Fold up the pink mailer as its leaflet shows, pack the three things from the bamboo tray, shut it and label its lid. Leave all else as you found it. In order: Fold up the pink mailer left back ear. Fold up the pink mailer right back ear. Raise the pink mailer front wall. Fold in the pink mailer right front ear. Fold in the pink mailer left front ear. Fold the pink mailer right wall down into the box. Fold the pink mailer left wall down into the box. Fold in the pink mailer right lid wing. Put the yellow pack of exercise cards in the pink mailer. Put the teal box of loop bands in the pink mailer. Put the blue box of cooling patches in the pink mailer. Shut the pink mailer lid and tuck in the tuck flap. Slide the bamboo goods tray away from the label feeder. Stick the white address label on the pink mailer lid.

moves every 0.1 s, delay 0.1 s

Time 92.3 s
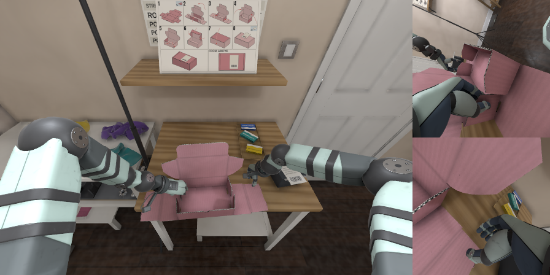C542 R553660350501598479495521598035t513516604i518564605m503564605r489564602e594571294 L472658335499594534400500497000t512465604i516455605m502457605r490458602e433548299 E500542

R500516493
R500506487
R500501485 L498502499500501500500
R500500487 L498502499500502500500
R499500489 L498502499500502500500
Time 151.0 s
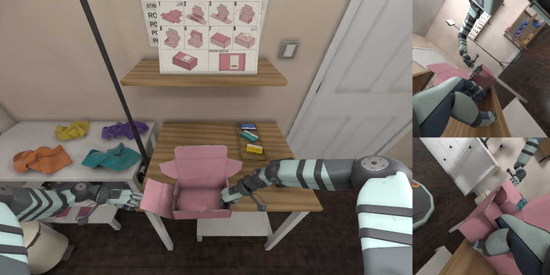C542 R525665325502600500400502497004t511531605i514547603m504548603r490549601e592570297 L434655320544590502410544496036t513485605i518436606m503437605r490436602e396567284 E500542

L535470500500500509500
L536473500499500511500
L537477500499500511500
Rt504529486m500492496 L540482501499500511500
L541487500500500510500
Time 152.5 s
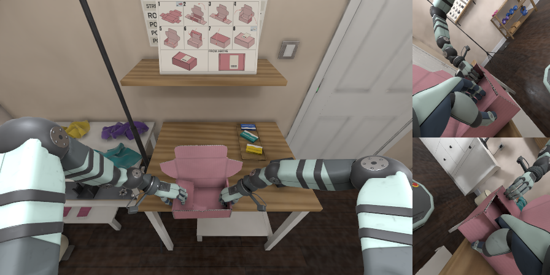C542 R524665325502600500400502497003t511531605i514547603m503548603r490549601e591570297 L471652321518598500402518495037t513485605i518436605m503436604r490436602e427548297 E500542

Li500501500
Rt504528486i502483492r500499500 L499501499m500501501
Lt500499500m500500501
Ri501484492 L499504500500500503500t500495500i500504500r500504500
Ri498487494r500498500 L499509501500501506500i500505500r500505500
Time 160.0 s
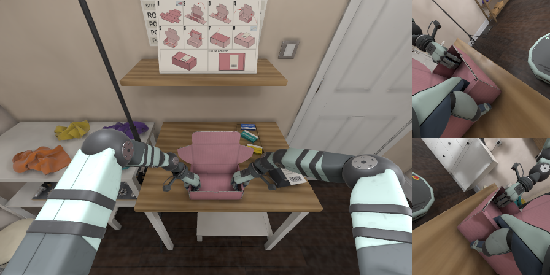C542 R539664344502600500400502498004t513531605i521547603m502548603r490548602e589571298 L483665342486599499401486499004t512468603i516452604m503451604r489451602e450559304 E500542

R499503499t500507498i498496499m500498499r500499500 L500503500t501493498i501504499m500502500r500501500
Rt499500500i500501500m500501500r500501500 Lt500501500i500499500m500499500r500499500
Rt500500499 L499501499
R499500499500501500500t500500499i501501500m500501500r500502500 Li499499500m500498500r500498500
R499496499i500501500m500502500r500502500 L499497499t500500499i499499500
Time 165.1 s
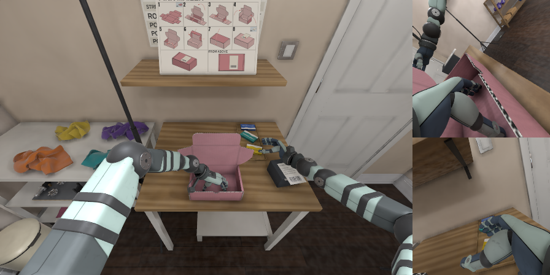C542 R566631381415534540543500590066t513500604i518579605m504578605r490579602e614591275 L510666345503600501400503497081t513511603i518412605m504411605r489410602e457569306 E500542

hold
L499507498t500499500
Lt500499500
Lt500498500m497496500
Lt500498500
Lt501497501
Lt501497501
Lm498496500
hold
Lm497495500
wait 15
Lm497494499
R491500500 L499508498
R476500502e494506507 L499509498
R468499498 L498509498m499498500
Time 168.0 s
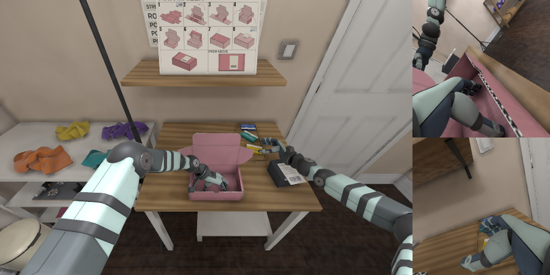C542 R564631381415534540543500590066t513500604i518579605m504578605r490579602e612592276 L510666345501600501400501497081t513508603i518412605m502407604r489410602e457569306 E500542

R472499489 Lm499499501
R482499481 Lm500500501
R489501477500499500500 Li500498499m500501501
R489501477500496500500
R486500478500494500500 Lt499497501m500502502
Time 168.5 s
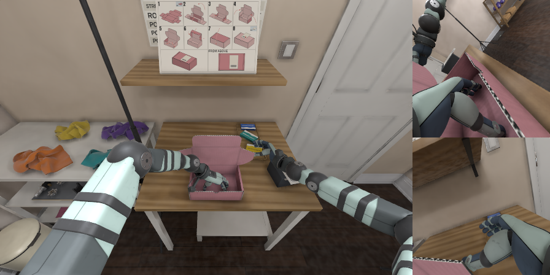C542 R554631375415534540542500591065t513501605i518579605m504578605r490579602e614592274 L510666345501600501400501497081t514508603i518412605m502407604r489410602e458569306 E500542

R480500483500492500500t500498500 Li500496499m500503502
R474500489500490500500t500497500 Lt499497500
R469500496500488500500 Lm500503502
R466500502500485500500t501493499 Lt498497500i499500500m500504502
R464500505500483500500 Li500501500
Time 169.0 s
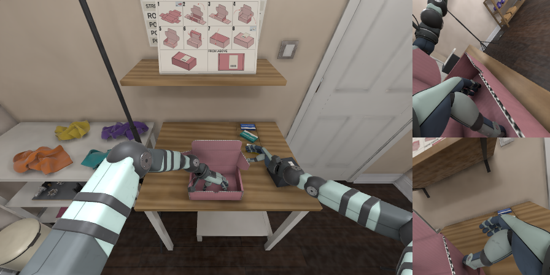C542 R542631367409534524525500597063t511504605i518579605m504578605r490579602e613591276 L510666346502600501400502497081t514509603i518409604m503408605r489410602e457569306 E500542

R464500505500483500500t502493499 Lm500505502
R473500504500487500500 Li500501500m500506502
R486499502t502499500e491504509
Rt502501500 Lt497497500m500507502
Rt502502500
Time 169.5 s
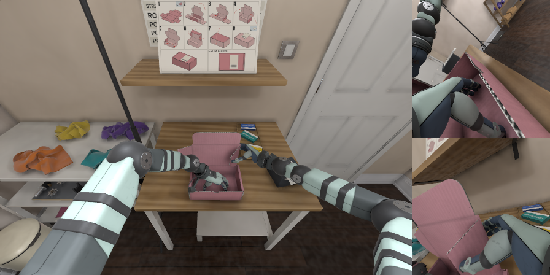C542 R530631368406534504504500600070t512496604i518579605m504578605r490579602e607592283 L510666345502600501400502497081t514509603i518411604m503408605r489410602e458569306 E500542

Rt502503501 Lm501508502
Rt501503501
Rt501503501 Lm501508503
R499500502t501504500 Lm501509503
hold
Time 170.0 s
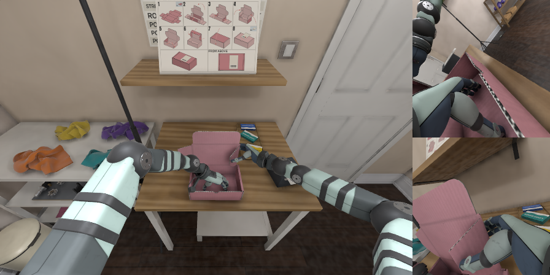C542 R530631368406534504504500600068t513498604i518579605m504578605r490579602e607593282 L510666345502600501400502497081t513509602i517411604m503408605r489410602e458569306 E500542

L497510497m501510502
Rt500503501
Lm501510502
Lm501510502
Lm501510502
hold
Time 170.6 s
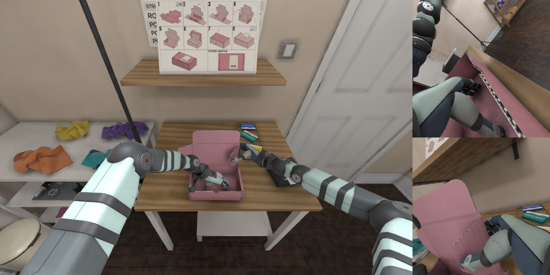C542 R530631368406534504505500600066t513500605i518579605m504578605r490579602e607593283 L511666346502600501400502497081t513509602i517411604m503409605r489410602e458569306 E500542

Rt499503500 Lm501511502
hold
hold
Rt499502500
hold
Lm500512502
Rt499501500
hold
hold
hold
Lm501512503
hold
hold
Rt499501500 Lm501513502
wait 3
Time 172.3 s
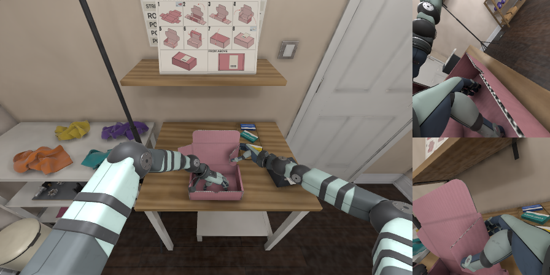C542 R530631368406534504505500600066t512500604i518579605m504578605r490579602e607593283 L511666346503600501400503497081t513509602i517411604m503410605r489410602e457569306 E500542

hold
R498500500t500501500
Lt499497500
hold
Ri500498500m500499500r500498500
Ri500495500m500495500r500495500 Lt499498501
Ri500495500r500494500 Lt500498501
Ri500495500m500495500r500495500
Ri500495500m500495500r500495500
Ri500495500m500495500r500495500
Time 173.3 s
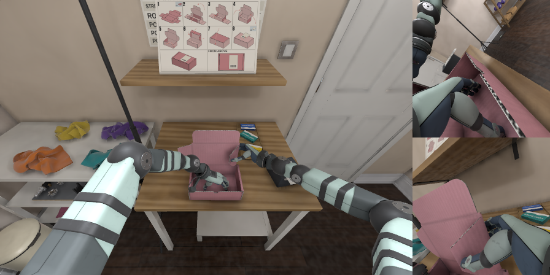C542 R529631368406534504505500600060t512500604i518572605m504572605r490572602e607593283 L511666346503600501400503497081t513509603i517411604m503411605r489410602e457569306 E500542

Ri500495500m500495500r500495500
Ri500495500m500495500r500495500
Ri500495500m500495500r500495500
Ri500495500m500495500r500495500
Ri500495500m500494500r500495500
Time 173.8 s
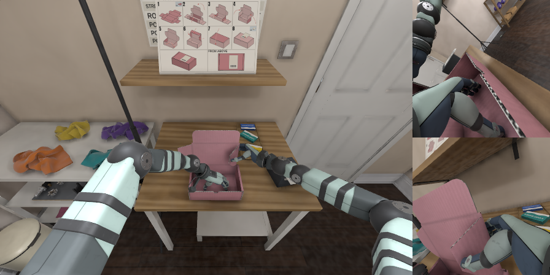C542 R529631368406534504505500600053t512500604i518565605m504565606r490565602e607593283 L511666346502600501400503497081t513508603i517411604m503411605r489410602e457569306 E500542

Ri500495500m500495500r500495500
Ri500495500m500494500r500495500
Ri500495500m500494500r500495500
Ri500495500m500494500r500495500 Lt501498500
Ri500495500m500494500r500495500
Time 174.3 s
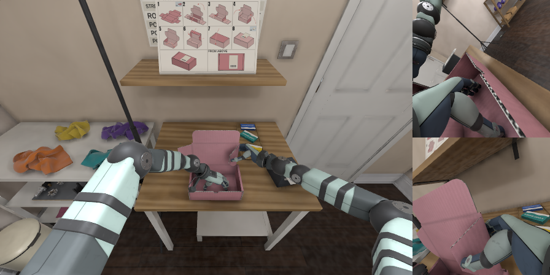C542 R529631368406534504505500600044t512500604i518557605m504556606r490557602e607593283 L511666346502600501400503497081t513508603i517411604m503411605r489410602e457569306 E500542

Ri500495500m500494500r500495500
Ri500495500m500494500r500495500 Lm500512503
Ri500495500m500494499r500495500
Ri500495500m500494499r500495500
Ri500495500m500499500r500495500
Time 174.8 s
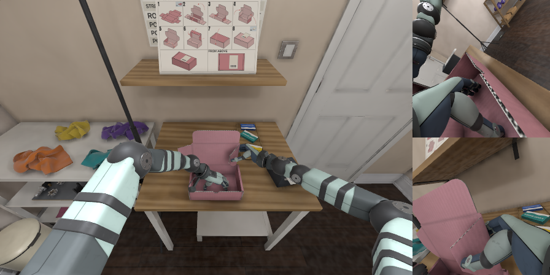C542 R529631368406534504505500600036t512500604i518549605m504548606r490549602e607593283 L511666346503600501400503497081t513508602i517411604m503410606r489410602e457569306 E500542

Rt501501500i500495500r500495500
Ri500494500r500495500 Lm500512502
Rt501509501i500496499m500497499r500499500
Rt501522500i499491495m500494497r500497499
Rt502533497i499486492m500491496r500496498 Lt501498501
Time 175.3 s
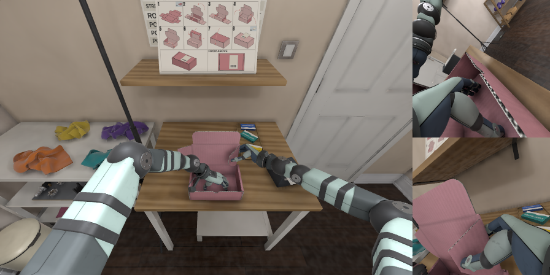C542 R529631368406534504505500600031t512502605i518544606m504546605r490545603e607593283 L511666346503600501400503497081t513508602i517411604m503410606r489410602e457569306 E500542

Rt502530495i499486491m500493496r500496498
Rt502527492i498485492m500490497r500497499
Ri496482492m501489498
Ri497481491
Rt502521492m502490496r500499500 Lm500511501
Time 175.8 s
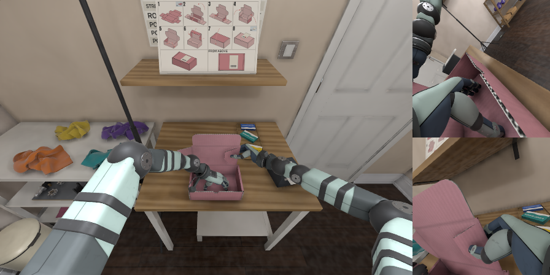C542 R529631368406534504505500600002t512522604i517536603m503537604r490541601e607593283 L511666346503600501400503497081t513508603i517411604m503411606r489410602e458569306 E500542

Rt502526490i498485490r500499500
Ri498487492
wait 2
Rm501492495r500499500 Lt502498500
Lm501511502
Ri498487492m501491494
hold
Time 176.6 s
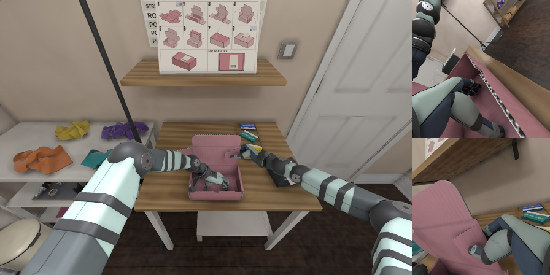C542 R529631368406534504505500600002t512521604i517535603m504536604r490539601e607593283 L511666346502600501400502497081t513508603i517411604m504410605r489410602e458569306 E500542

Rr501498499 Lm500511503
hold
R500500499i498488493m501490493
L495510496
Lm500512502
hold
Rm501489492r500499500
hold
R500500499
Ri498489494
hold
Rm502488491r500498499
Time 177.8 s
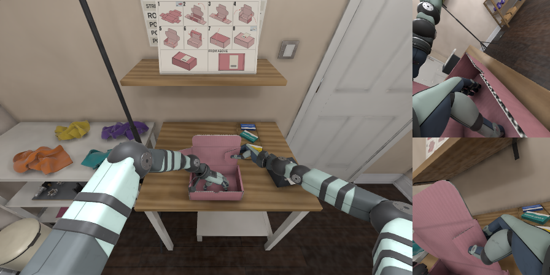C542 R529631368406534504505500600002t512521604i517535603m504536604r490538601e607593282 L511666345502600501400503497081t513508603i517411604m503410605r489410602e458569306 E500542

hold
R500500499
hold
Ri498490495 Lm500513502
hold
Ri498491495m502487490
hold
hold
Ri498492496
hold
hold
hold
Rt501526490m502486489r501498499
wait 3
Lt502499500
hold
Ri498493496m502485488
hold
Lt503498501
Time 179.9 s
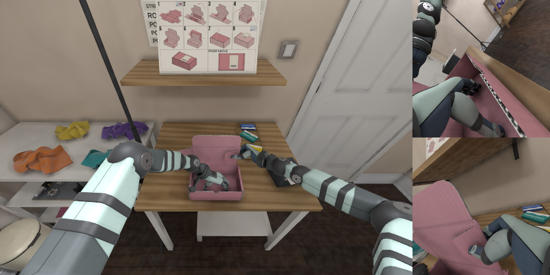C542 R529631368406534504505500600002t512521604i518535603m504536603r491538601e607593282 L511666345503600501400503497081t513508602i517411604m503410605r489410602e458569306 E500542

hold
hold
Lm500513501
Ri498493497m502484487r500498498
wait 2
Lm500512502
Rt501524492m502489492r500499499
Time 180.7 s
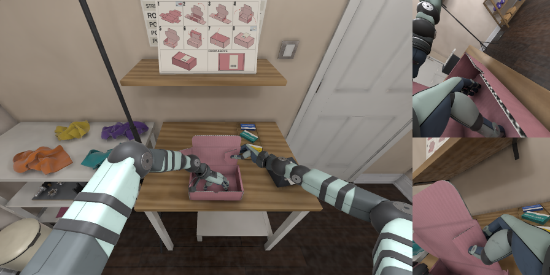C542 R529631368406534504505500600002t512521604i517535603m504536603r490538600e607593282 L511666345502600501400502498081t513508603i517411604m503411605r489410602e458569306 E500542

R501500499t501511497i499497498m501493495r500499500
R502499497t500499500i500501500m500499500r501500500
R502499496m500500499r500501500
Rm500500499
R500499497t500500499i500500501m500500499r500501500
R499500496t500499500i500501501m500500499r500501500 Lm500512503
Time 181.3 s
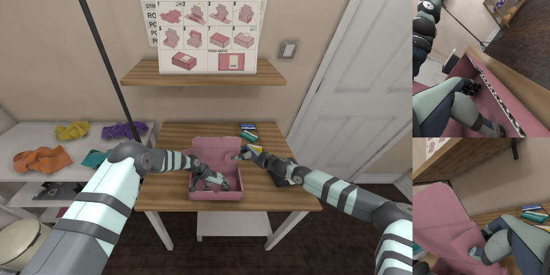C542 R530631367406534505505500600008t512518604i517537604m503539604r490540601e608592281 L511666345502600501400502498081t513508603i517411604m503410605r489410602e458569306 E500542

R500500496t501497500i500506501m500505499r500503499
R502500496t501495500i501514501m501515500r499515500
R505500496t502493500i500524499m501520500r499520500
R508500497t502490500i500528496m502523499r500523499
R511499497t502487500i499524496m500515500r500513501
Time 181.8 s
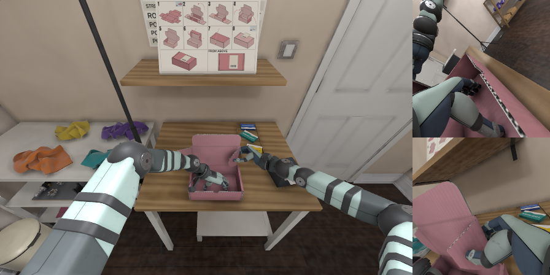C542 R532631365406534504505500600037t513509604i518559604m504559604r489561601e610592280 L511666346503600501400503498081t513508603i517411604m503410605r489410602e458569306 E500542

R514499497t501489500i500513501m500511501r500510501
R517500497t499491500i500506502m499509501r500508501
R520500497500499499500t499492501i500504503m500510501r500510500
R525500497t499492500i500507501m500511500r500511500
R530500497i500507500m500508500 Lm501512502
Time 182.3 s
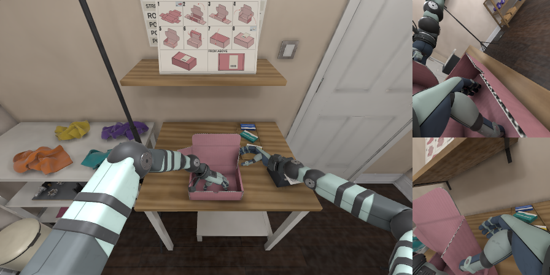C542 R543631363406534504504500600071t513494604i517577605m504577605r489577602e613590275 L511666346503600501400503498081t513508603i517411604m503410605r489410602e458569306 E500542

R532500497t500498500 L495498496
R533500499t500501500i500502500 L495481496
R532500499t500502500 L496465498t500501500
R532499499t500503500 L498456498t498503500m500495499
R521500504499502492500t500502500 L496456497t497504500m499490498
